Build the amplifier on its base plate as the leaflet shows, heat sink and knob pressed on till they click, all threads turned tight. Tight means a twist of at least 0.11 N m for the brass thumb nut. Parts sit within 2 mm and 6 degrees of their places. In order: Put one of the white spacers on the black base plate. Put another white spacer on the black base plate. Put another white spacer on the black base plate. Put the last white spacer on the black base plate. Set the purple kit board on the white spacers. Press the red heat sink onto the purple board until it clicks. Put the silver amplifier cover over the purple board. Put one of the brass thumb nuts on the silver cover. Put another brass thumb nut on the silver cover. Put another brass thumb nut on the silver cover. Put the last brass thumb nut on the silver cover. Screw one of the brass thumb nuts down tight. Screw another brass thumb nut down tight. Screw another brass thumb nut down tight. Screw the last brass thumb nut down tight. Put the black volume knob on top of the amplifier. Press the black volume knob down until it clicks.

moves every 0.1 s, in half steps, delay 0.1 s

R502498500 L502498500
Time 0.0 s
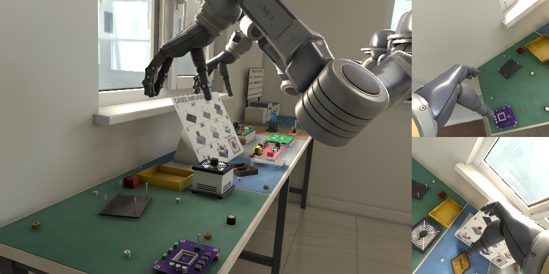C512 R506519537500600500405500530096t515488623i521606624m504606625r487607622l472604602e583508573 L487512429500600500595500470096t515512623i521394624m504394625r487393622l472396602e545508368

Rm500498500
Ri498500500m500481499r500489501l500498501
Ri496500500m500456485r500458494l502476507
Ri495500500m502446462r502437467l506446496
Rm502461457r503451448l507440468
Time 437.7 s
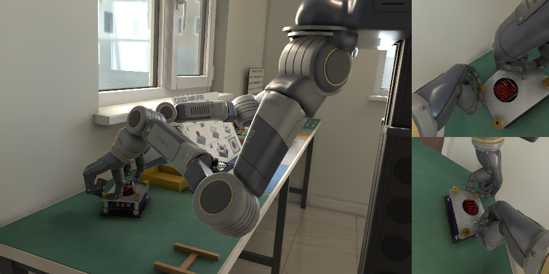C512 R448585480493599492430490429000t517540604i520551606m507545563r490543556l478542551e535535542 L440584454500600500597500477008t514470607i521438609m507456570r491459562l479460556e511555388

Lt503501500i497497499m500501505r499500502l500501503
Lt504501500r499500502
Lt504500500i497505499r499500503l500500502
Lt501500500i499505500r500500502l500500501
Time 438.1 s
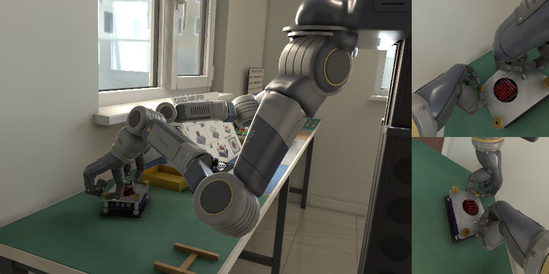C512 R448585480493599492430490429000t517540604i520551606m507545563r490543556l478542551e535535542 L440584455500600500597500477008t517470606i519437608m507457574r490460565l479461559e511555388

Li500505500
Li500505500
hold
Lt500498499i500501499m500500499
Lt501495498i501503497m500500498r500500498l500500498
Lt501493497i501505496m500500497r500500497l501500497
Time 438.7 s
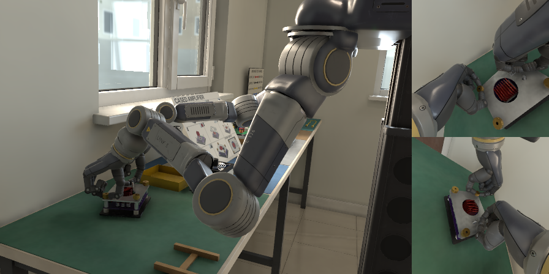C512 R448585480493599492430490429000t517540604i520551606m507545563r490543556l478542551e535535542 L440584455500600500597500477006t517470606i518443608m507457574r490460566l479461560e511555388

Li501505497m500500497r500500497
Lt500496498m500500497r500500497l501499497
Lm500500497r500500497
Lm500500497r500500497l500500498
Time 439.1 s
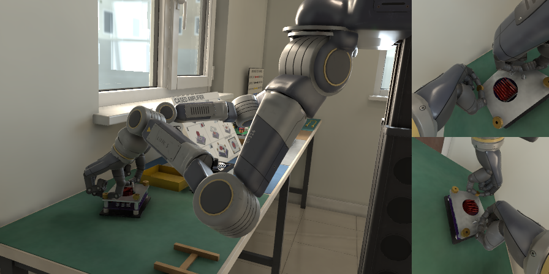C512 R448585480493599492430490429000t517540604i520551606m507545563r490543556l478542551e535535542 L440584455500600500597500477003t518467606i518442607m507457570r490460562l479460556e511555388

Lm500500497r500500497l500500498
hold
Lm500500497r500499497l500499498
hold
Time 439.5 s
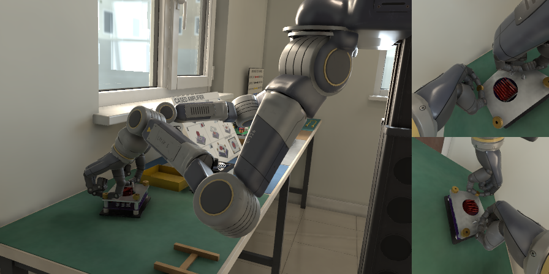C512 R448585480493599492430490429000t517540604i520551606m507545563r490543556l478542551e535535542 L440584455500600500597500477003t518467606i518442607m507457566r490459558l479460553e511555388

hold
Lm500499498r499499499l500499499
hold
hold
Lm500499499r500499499
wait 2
Li501502498m500501502r500501501l500500501
Lt500502500i500496500r500501502l500501502
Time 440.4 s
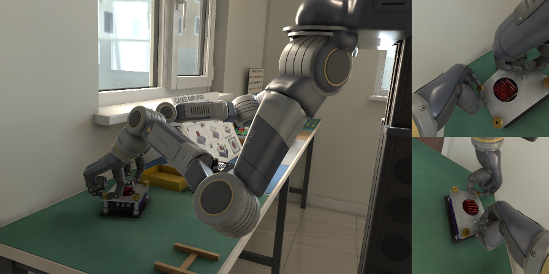C512 R448585480493599492430490429000t517540604i520551606m507545563r490543556l478542551e535535542 L440584455500600500597500477004t518467606i519442607m507455563r490458556l478458551e511555388

Li500496500m500501503r500501503
Lt501502500m500500503l501500502
Li499498500r500500502l501500502
Lm500500502r500500502
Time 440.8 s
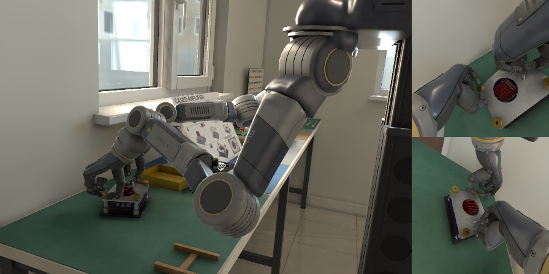C512 R448585480493599492430490429000t517540604i520551606m507545563r490543556l478542551e535535542 L440584455500600500597500477008t518470606i518437607m507456567r490459560l478459554e511555388

Li500501500
Lt501497499i501504499m500500501l500500501
Lt500493498i501508498m500500501r500500501
Lt501490497i502510497
Lt499491497m500500501
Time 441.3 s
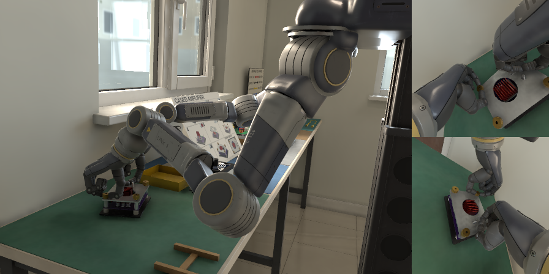C512 R448585480493599492430490429000t517540604i520551606m507545563r490543556l478542551e535535542 L440584454500600500597500477004t518468607i519442607m507456568r490459561l478459556e511555388

Li501508497
Lt498491496l501500501
Lt498491496i502508496r500500501
Lt497490496i503509496
Li503509496
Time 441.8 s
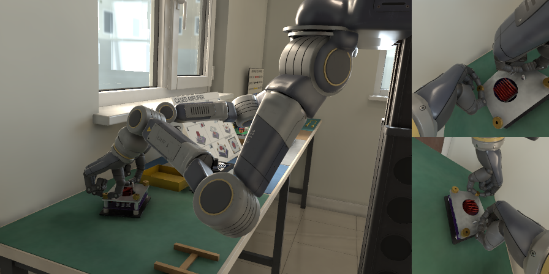C512 R448585480493599492430490429000t517540604i520551606m507545563r490543556l478542551e535535542 L440583455500600500597500477004t515467607i521442608m507456569r490459562l479459556e511555388

Lt498489496m500500501
Li500509496
Lt501489496i499509496
Lt498498499i503502500
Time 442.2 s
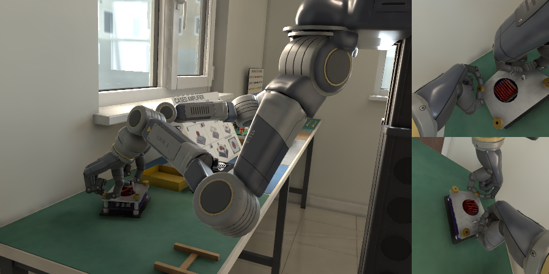C512 R448585480493599492430490429000t517540604i520551606m507545563r490543556l478542551e535535542 L440583455500600500597500477001t510466607i525444607m507456570r490459562l479459557e511555388

Lt496501499i503498500
hold
Lt501502500i500496500
Lt506503500i495495500
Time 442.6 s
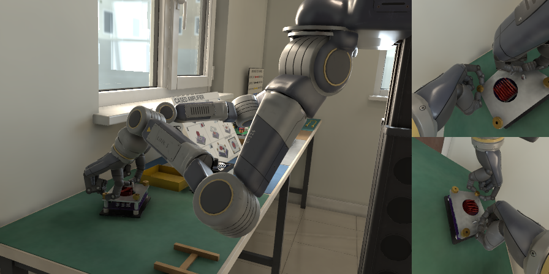C512 R448585480493599492430490429000t517540604i520551606m507545563r490543556l478542551e535535542 L440584455500600500597500477003t507467606i528442607m507456570r490459562l479459557e511555388

Lt510503500i491496500
Lt510502500i491497500
Lt506499499i495502499
Lt503495498i500507498
